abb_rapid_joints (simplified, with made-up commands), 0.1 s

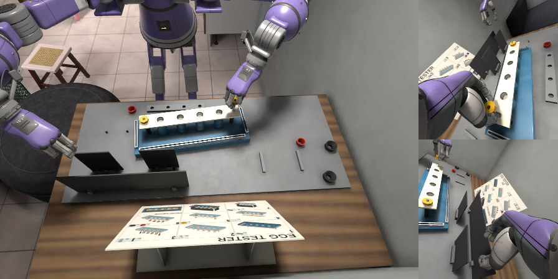R joints 122 41 -82 54 113 -74 -47, 649 -243 234, 0 0 -100, 53 85 0, 38, tips 15 20 124, 24 73 126, 6 74 125, -10 40 66. L joints 130 78 -99 116 99 -55 -9, 469 255 183, 0 0 -100, -71 71 0, 23, tips 15 -26 124, 24 -63 125, 7 -64 125, -10 -41 59. Torso joints 411. Base. Camera 966 133 797, -49 4 -87, 6 100 1
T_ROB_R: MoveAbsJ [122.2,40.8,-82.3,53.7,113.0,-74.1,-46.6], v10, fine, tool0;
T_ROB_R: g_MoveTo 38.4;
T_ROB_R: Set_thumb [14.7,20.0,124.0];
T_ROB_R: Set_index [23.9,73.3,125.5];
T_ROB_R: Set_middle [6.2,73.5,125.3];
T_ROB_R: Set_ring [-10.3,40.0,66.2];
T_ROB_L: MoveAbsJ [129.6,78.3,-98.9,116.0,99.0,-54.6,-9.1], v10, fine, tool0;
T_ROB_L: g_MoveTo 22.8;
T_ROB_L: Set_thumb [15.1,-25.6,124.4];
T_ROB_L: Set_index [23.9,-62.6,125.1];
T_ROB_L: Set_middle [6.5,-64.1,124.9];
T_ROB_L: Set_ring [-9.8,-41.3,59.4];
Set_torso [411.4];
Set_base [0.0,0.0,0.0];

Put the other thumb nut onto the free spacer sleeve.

T_ROB_R: MoveAbsJ [122.2,40.9,-82.3,53.8,113.0,-74.1,-46.5], v10, fine, tool0;
T_ROB_R: g_MoveTo 38.6;
T_ROB_R: Set_thumb [14.1,19.7,124.7];
T_ROB_R: Set_index [24.1,73.8,125.5];
T_ROB_R: Set_middle [6.3,74.1,125.2];
T_ROB_R: Set_ring [-10.3,40.0,66.3];
T_ROB_L: MoveAbsJ [128.2,78.4,-99.4,116.0,97.9,-53.1,-9.3], v150, fine, tool0;
T_ROB_L: g_MoveTo 8.3;
T_ROB_L: Set_thumb [14.8,-31.4,123.3];
T_ROB_L: Set_index [22.9,-60.1,124.7];
T_ROB_L: Set_middle [6.3,-61.8,124.1];
T_ROB_L: Set_ring [-9.9,-41.3,60.0];
